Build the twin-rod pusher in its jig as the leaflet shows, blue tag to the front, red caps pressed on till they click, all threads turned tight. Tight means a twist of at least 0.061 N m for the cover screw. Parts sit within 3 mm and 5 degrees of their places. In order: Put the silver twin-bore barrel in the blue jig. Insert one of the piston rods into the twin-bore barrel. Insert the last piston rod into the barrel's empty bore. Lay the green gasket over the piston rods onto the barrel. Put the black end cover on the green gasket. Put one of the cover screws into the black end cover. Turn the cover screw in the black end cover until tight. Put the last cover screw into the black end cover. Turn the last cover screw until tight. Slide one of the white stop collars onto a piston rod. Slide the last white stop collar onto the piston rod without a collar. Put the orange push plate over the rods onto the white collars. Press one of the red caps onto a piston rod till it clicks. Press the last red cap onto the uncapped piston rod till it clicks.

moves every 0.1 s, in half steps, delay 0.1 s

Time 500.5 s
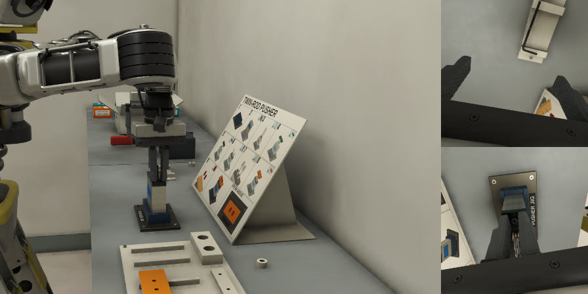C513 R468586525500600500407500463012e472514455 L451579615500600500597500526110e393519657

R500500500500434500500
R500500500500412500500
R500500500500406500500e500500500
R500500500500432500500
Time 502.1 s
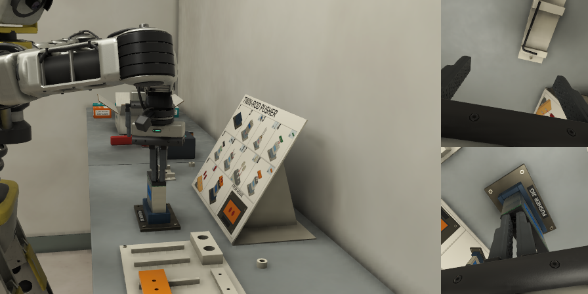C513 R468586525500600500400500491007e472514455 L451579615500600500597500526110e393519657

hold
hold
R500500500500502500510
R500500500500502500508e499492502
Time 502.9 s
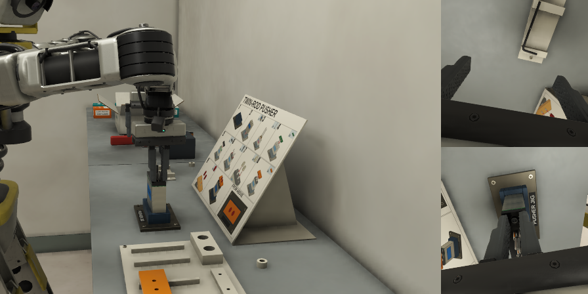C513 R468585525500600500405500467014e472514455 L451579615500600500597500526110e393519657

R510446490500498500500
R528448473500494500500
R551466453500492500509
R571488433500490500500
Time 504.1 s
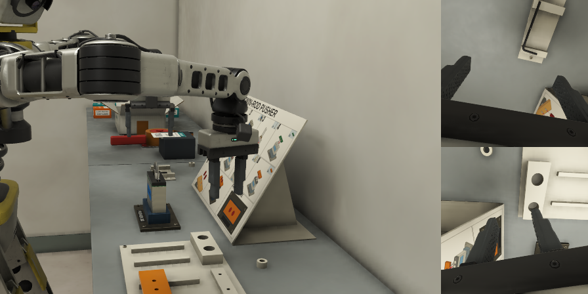C513 R508583489499600500415500448044e462518435 L451579615500600500597500526110e393519657

R570552435500488497500
R556558450500490497500
R540558467500492497500
R523554483e512514517
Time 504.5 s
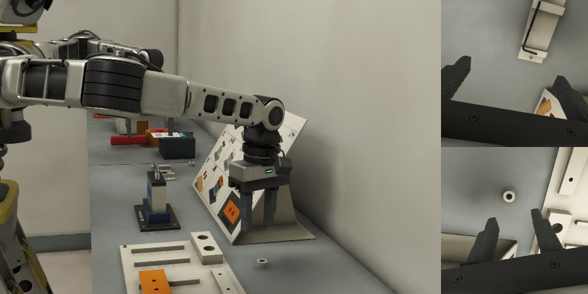C513 R522595476500600500419500441044e463524436 L451579615500600500597500526110e393519657

R510540493e507510510 Le500502500
R503518500500500500500
hold
hold
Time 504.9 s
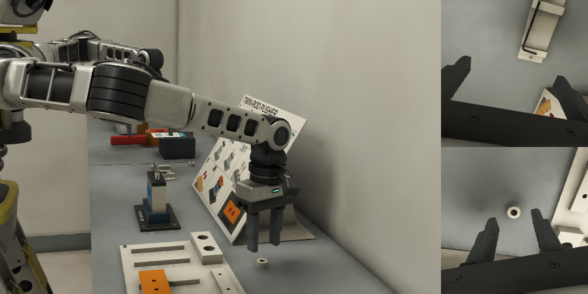C513 R524602474500600500420500440044e465527438 L451579615500600500597500526110e393519657

hold
hold
R499522502500500500488
R498544503500498500500
R498548503
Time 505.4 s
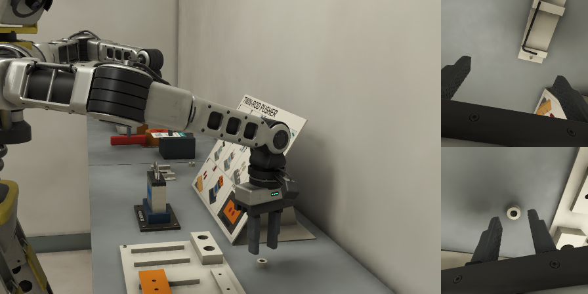C513 R523605475500600500420500440032e465527438 L451579615500600500597500526110e393519657

R499534502
R499516502
R500504500498500499484
hold
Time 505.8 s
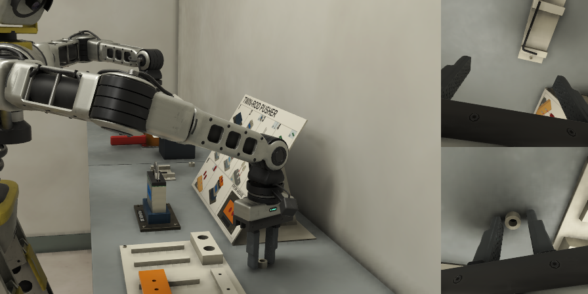C513 R523611475500600500421500439020e466531439 L451579615500600500597500526110e393519657

hold
hold
R498476503502502501496
R493450510502504501500
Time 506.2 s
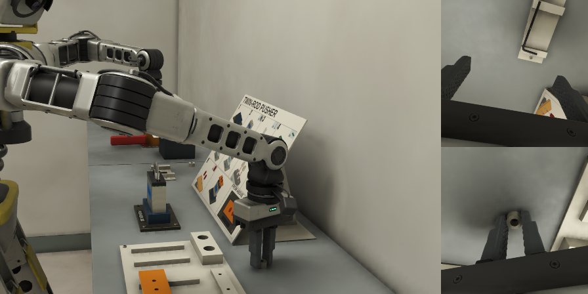C513 R523610475500600499420500439019e466531439 L451579615500600500597500526110e393519657

R479432524500508500500
R464428538500512500500
R449430554500514500500
R439436567500514500500e495468496
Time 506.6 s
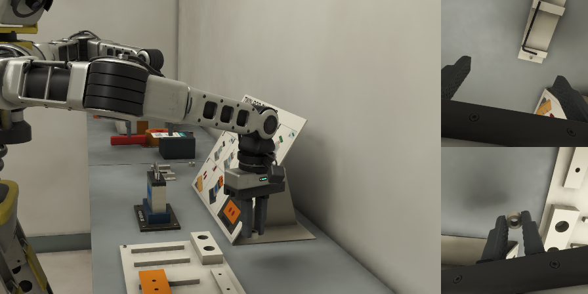C513 R518596481501600500416501445019e464525436 L451579615500600500597500526110e393519657

R433444575500512500500e501466506
R428450578500512503500
R427454580500514503500
R427458580502514501500
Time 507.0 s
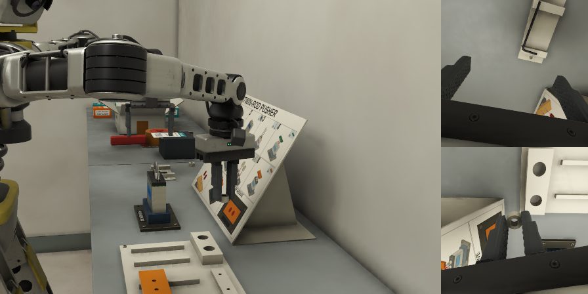C513 R503584497500600500412500453019e463518437 L451579615500600500597500526110e393519657

R427462580500514500500
R425466581500514500500
R424470583502514501500e520470553
R424472583502514501500
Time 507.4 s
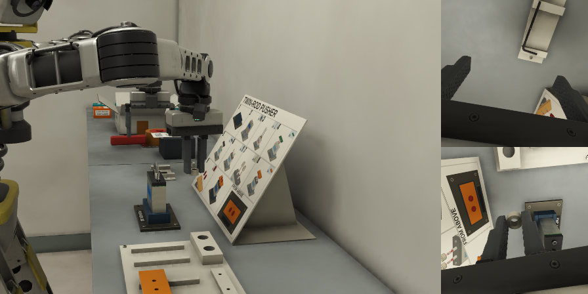C513 R487576514501600499407501463019e467514444 L451579615500600500597500526110e393519657

R427478580499514502500
R429484577500514500500
R439494567502510501500
R449506554502508501500
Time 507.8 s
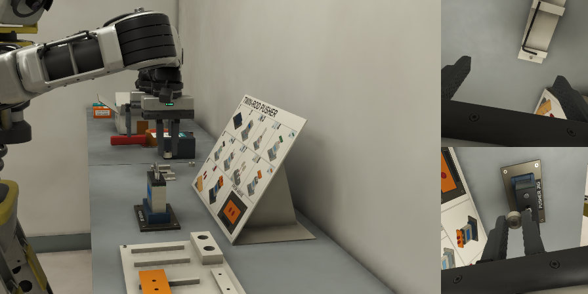C513 R471572531501600499404501472019e471508458 L451579615500600500597500526110e393519657

R468520536
R485528519
R495520506
hold
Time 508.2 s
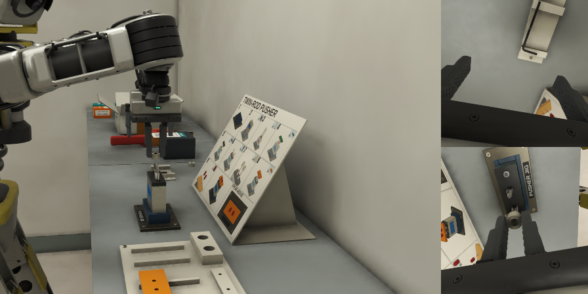C513 R465576538500600500403500474019e473508467 L451579615500600500597500526110e393519657

hold
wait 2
R500504500
R500508500e499496504
R500510500
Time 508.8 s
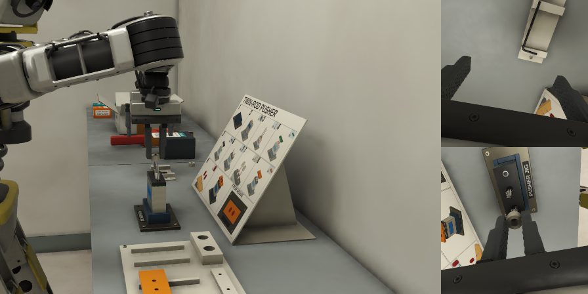C513 R465576538500600500403500474019e473509467 L451579615500600500597500526110e393519657

R500510500
R500512500
R500512500
R500512500
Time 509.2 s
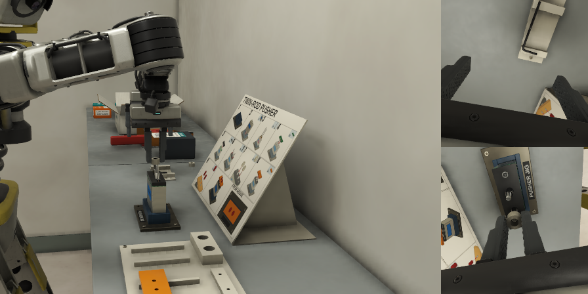C513 R465579538500600500403500474019e474509468 L451579615500600500597500526110e393519657

R500512500
R500512500
R500512500
R500510500
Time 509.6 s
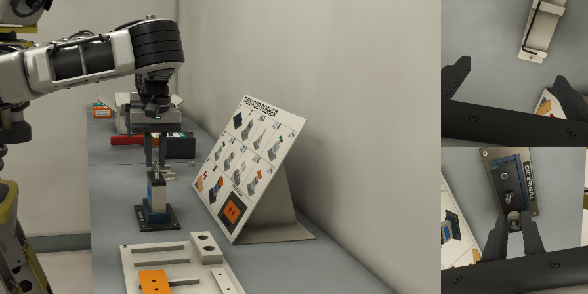C513 R465581538500600500403500474019e474510468 L451579615500600500597500526110e393519657

R500510500
R500512500
R500512500
R500512500
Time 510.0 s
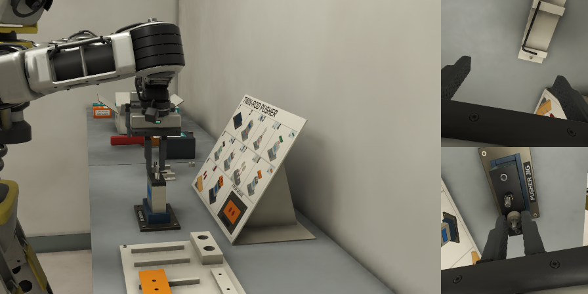C513 R465584538500600500403500474019e474512469 L451579615500600500597500526110e393519657

hold
R500502500500500500511
hold
hold
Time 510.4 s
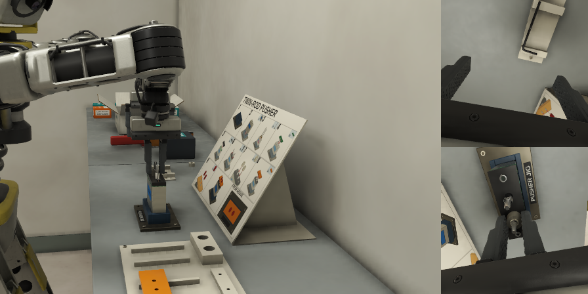C513 R465585538500600500403500474030e474512469 L451579615500600500597500526110e393519657

hold
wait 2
R501474488 L512484517500500500497
R506450472 L527470538
R510448440 L546482562500500500473
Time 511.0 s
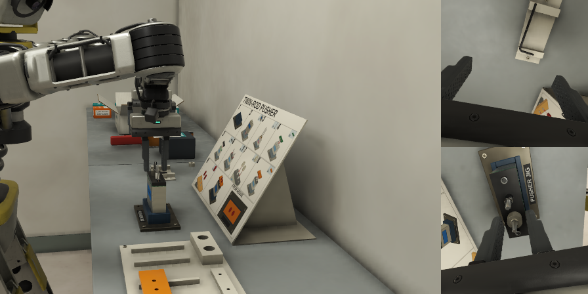C513 R465581536500600500403500474030e474511468 L453577618500600500597500526107e393519657

R515460408500500500505 L561506582500500500460
R519472386 L569526591500500500471
R519480379499500502503e442504381 L570538593501500498477
R520486377 L568550592
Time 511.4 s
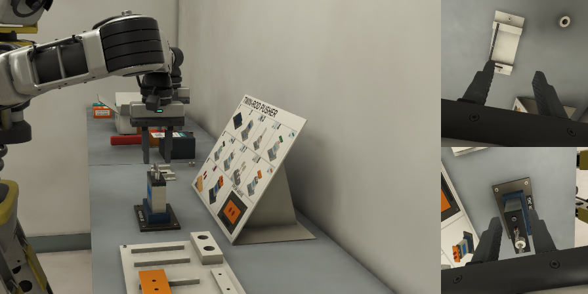C513 R469574516500600500403501474037e468509448 L466579635500600499597500526044e396520656

R520490377500500500503 L563560586
R520496375 L552568570
R520500375 L538572552
R520502375 L521568531
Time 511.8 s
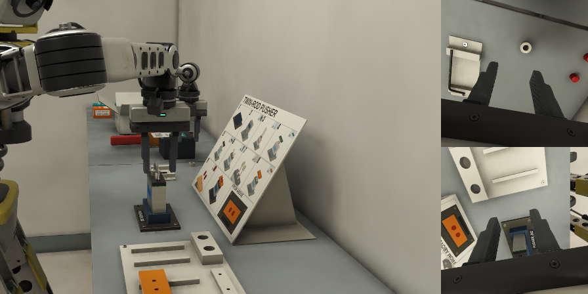C513 R473572490500600501403501474040e451515423 L478592652500600499597500526044e406525653

R522506376497500500500 L511558516
R522512379 L505534504
R520520387
R516530409
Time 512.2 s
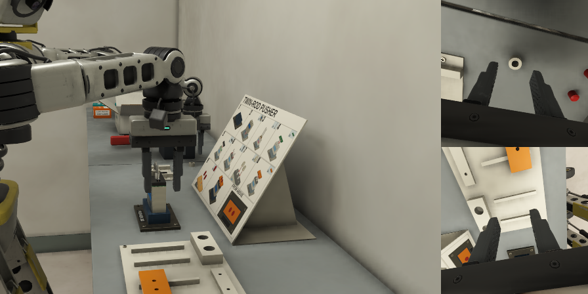C513 R477573464500600501403500474040e432524410 L480602655500600500597500526044e410530650

R512538434
R507526465
hold
hold
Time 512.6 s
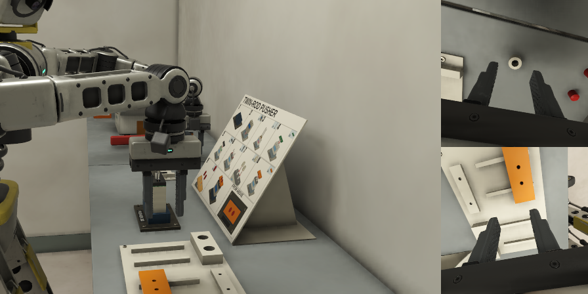C513 R479579452500600500403500474040e423528407 L480602655500600500597500526044e410530651

R500500500
L500504500500500500489
L500524500e508502496
L502544501
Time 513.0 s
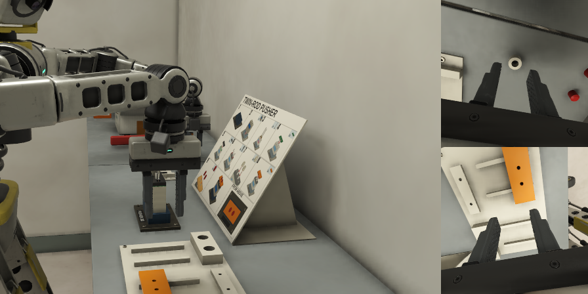C513 R479579452500600500403500474040e423528407 L480602655501600500597499526033e410530651

L502544501
L500534500
R500500500 L500516500
L500504500502500501483
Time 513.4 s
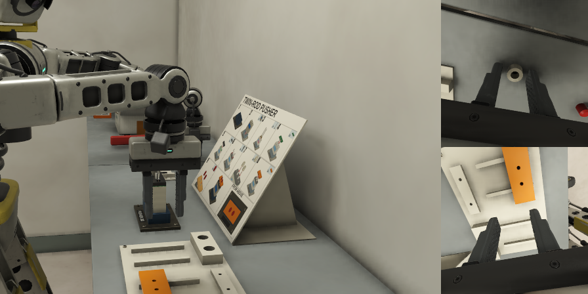C513 R479579452500600500403500474040e423528407 L480611655500600500597500526033e412533649

L500500500
hold
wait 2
L500500500498500499496
hold
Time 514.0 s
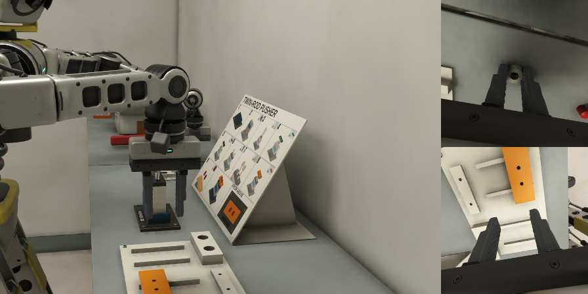C513 R479579452500600500403500474040e423528407 L480611655500600501597500526019e412533649

hold
hold
L500474493
L499448482
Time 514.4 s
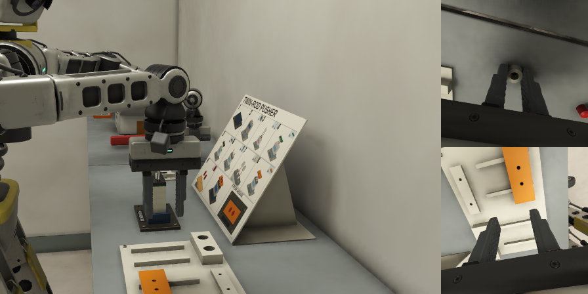C513 R479579452500600500403500474040e423528407 L480611655500600500597500526019e412533649

L496432456
L492432428
L489436406
L487444395
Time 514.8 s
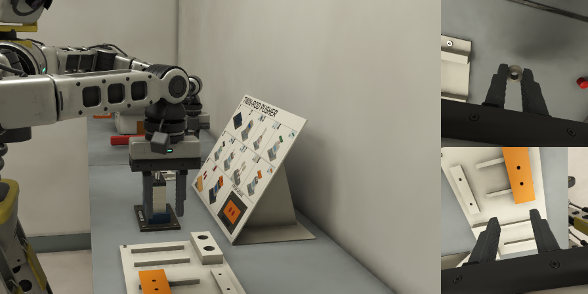C513 R479579452500600500403500474040e423528407 L480598646501600500597499526019e409527651

L486452386
L487458382e522470484
L487462382499500502500e533472477
L487464382
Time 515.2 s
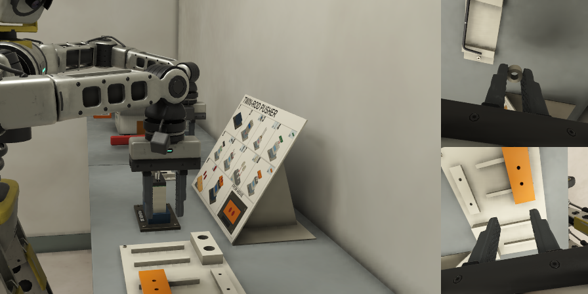C513 R479579452500600500403500474040e423528407 L477587622501600500597499526019e411521650

L488466380
L488470380
L486472379
L485474378
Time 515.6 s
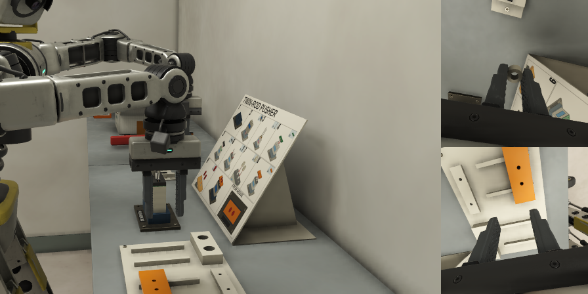C513 R479579452500600500403500474040e423528407 L474580596500600500597500526019e420517643

L486476379e554474436
L486478379
L488480378
L488482378
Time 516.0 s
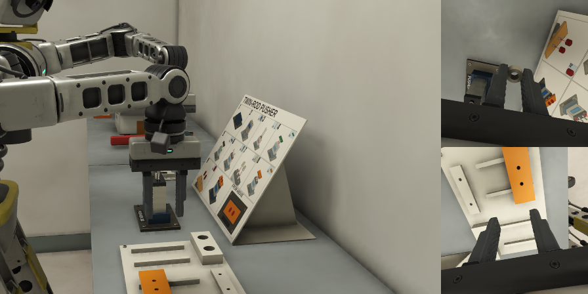C513 R479579452500600500403500474040e423529407 L471575570500600500597500526019e431512630

L488486380
L486490386
L489498399
L491508416
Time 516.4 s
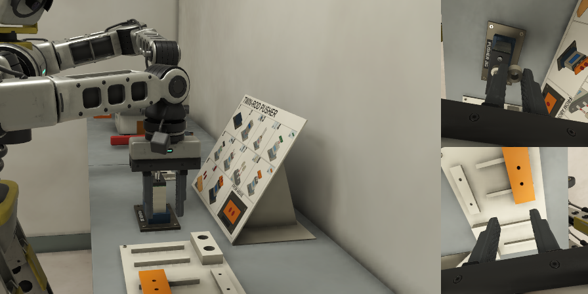C513 R479579452500600500403500474040e423529407 L468571544500600500597500526019e441510611

L492520444
L496526469
L498520489
L500508497
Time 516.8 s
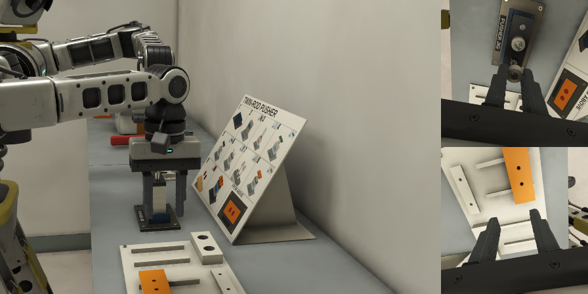C513 R479579452500600500403500474040e423529407 L467575531500600500597500526019e445511599

hold
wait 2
L500502500
L499504502
L500508503
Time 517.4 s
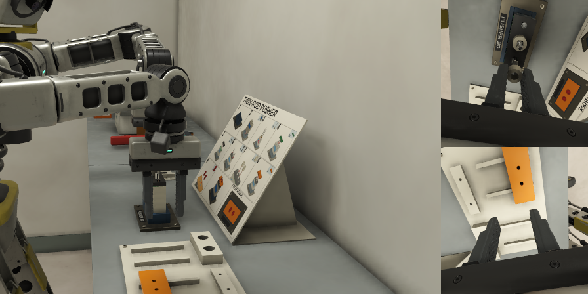C513 R479579452500600500403500474040e423529407 L467576531500600500597500526019e445512599

L500508503
L500508500
L500510500
L500512500
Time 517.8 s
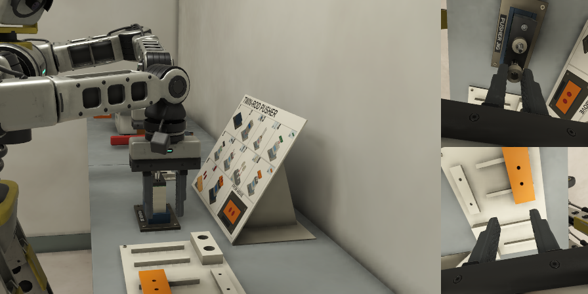C513 R479579452500600500403500474040e423529407 L467578531500600500597500526019e445513599

L500512500
L500510500
L500512500
L500512500
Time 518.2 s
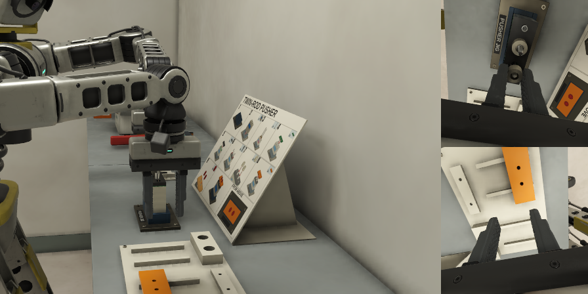C513 R479579452500600500403500474040e423529407 L467580531500600500597500526019e445514599

L500512500
L500512500
L500512500
L500510500
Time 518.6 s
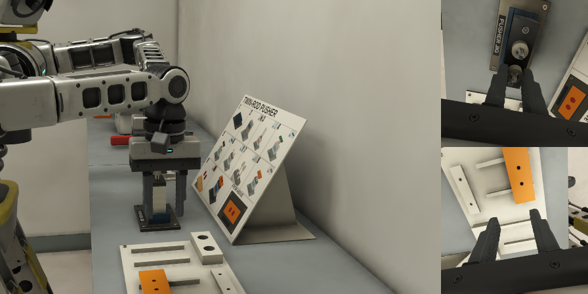C513 R479579452500600500403500474040e423529407 L467583531500600500597500526019e446516599

L500510500
L500510500
hold
L500502500500500500511
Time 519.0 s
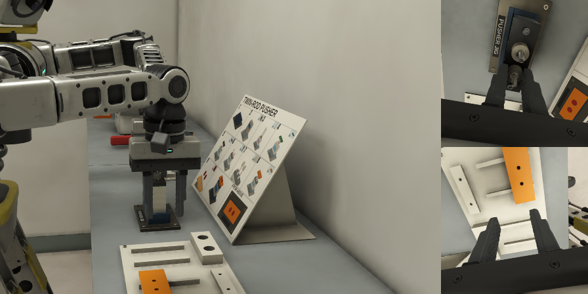C513 R479579452500600500403500474040e423529407 L467585531500600500597500526019e446517599

hold
hold
hold
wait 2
R496518482500500500511 L497474510
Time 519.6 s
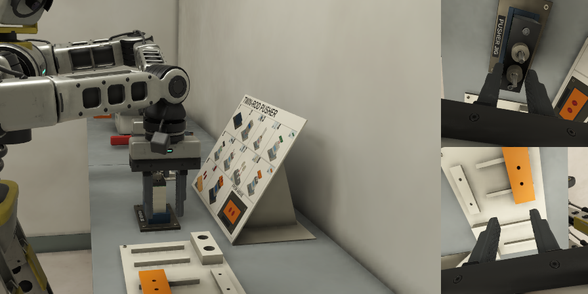C513 R479579452500600500403500474040e423529407 L467585531500600500597500526030e446517599

R491538463500500500522 L494448528
R488558456 L490446560
R490570460e469516494 L484460591500500500505e467470586
R495568474e482512497 L482472612e455476602
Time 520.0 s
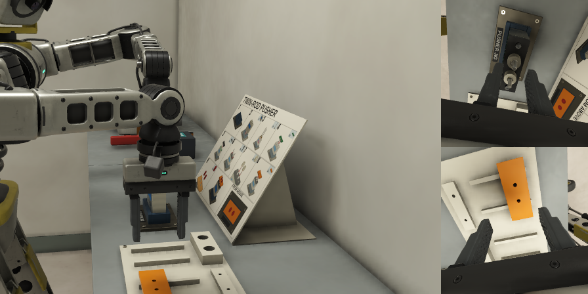C513 R478589445500600500403500474062e418530406 L465576540500600500597500526030e443512606

R497554488 L479480620502500501503
R498532496 L478486621
L478492621502500501503
L478496624
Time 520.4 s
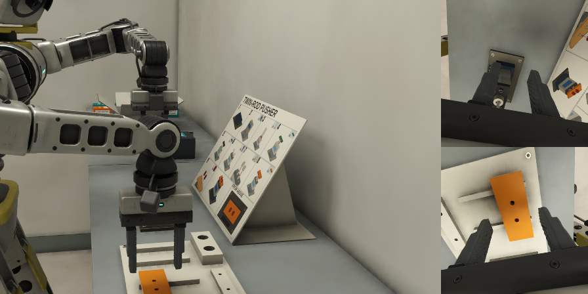C513 R477598442500600500403500474062e416532405 L461572565500600500597500526040e432509628

L478498624
L478502621e409514577
L479506620e408516565
L479512617e409520554
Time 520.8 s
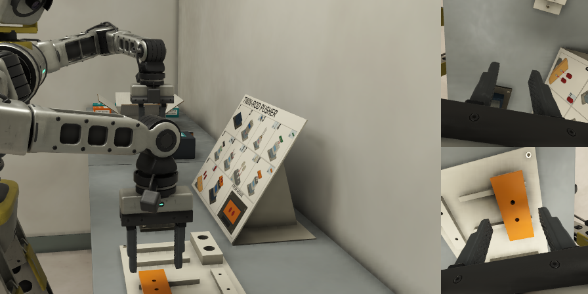C513 R477598442500600500403500474062e416532405 L456572592500600500597500526040e413512647

L479518610e414524543
L485528586e435524529
L491536561500500500500
L496526532
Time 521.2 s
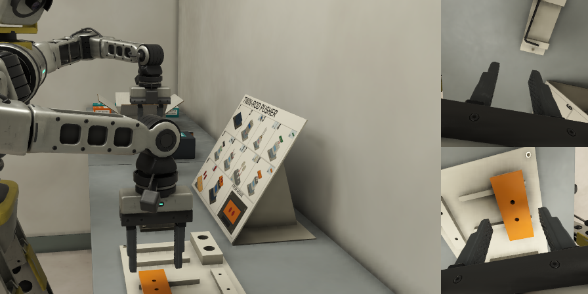C513 R477598442500600500403500474062e416532405 L452577613500600500597500526040e396517656

L499510512
hold
hold
hold
hold
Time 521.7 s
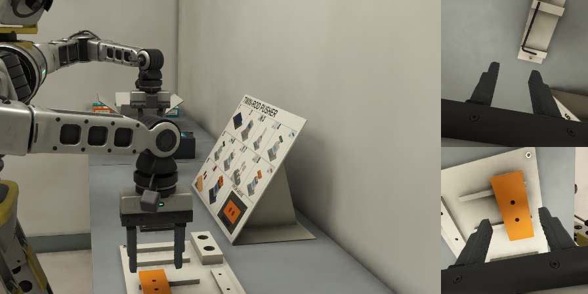C513 R477598442500600500403500474062e416532405 L451579616500600500597500526040e393519657

L501500498
hold
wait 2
R499524502500500500494
R498546503
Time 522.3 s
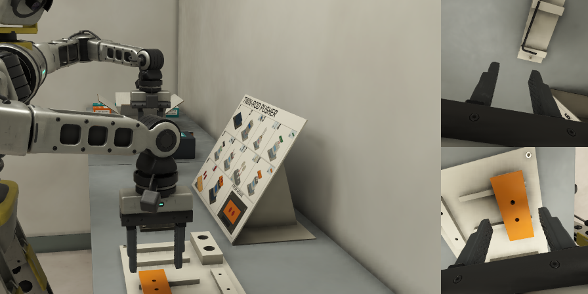C513 R477598442500600500403500474062e416532405 L452579615500600500597500526040e393519657

R498546503
R502532501
R500518500
R500506500500500500483
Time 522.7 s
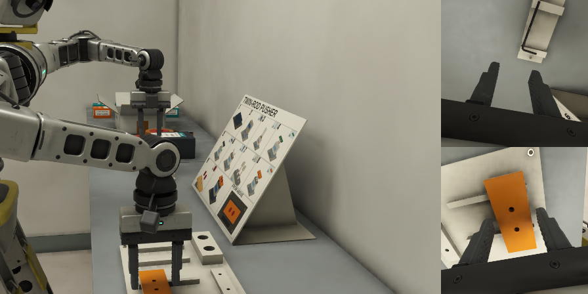C513 R477607443500600500403500474056e419531406 L452579615500600500597500526040e393519657

hold
hold
hold
R500498500500500500494
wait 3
R499474504
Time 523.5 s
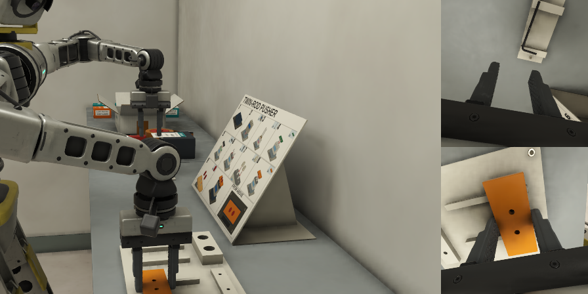C513 R477607443500600500403500474043e419531406 L452579615500600500597500526040e393519657

R497446510
R493430535
R488424562
R483428585
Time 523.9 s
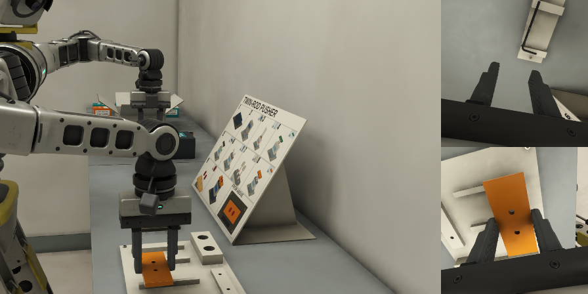C513 R476598446500600500403500475043e418531406 L452579615500600500597500526040e393519657

R482434599
R479444610
R478450614e582458535
R477456616e590448546
